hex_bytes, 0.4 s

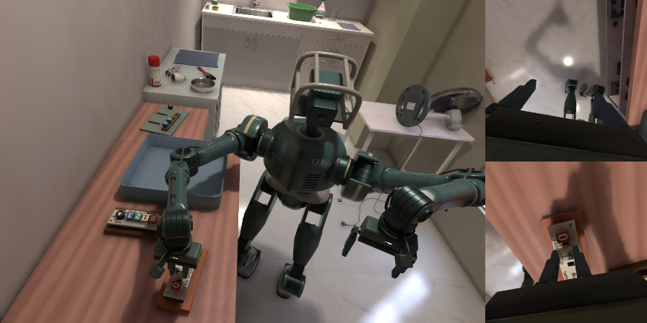R -91 736 413, 0 100 0, -99 0 17, 26. L 386 585 386, 0 100 0, -91 0 42, 110. Base. Camera 1630, 7 62 78, 99 -12 0

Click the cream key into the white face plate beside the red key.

8027FE8327FF8017E4DA8800800800800800800000800800800
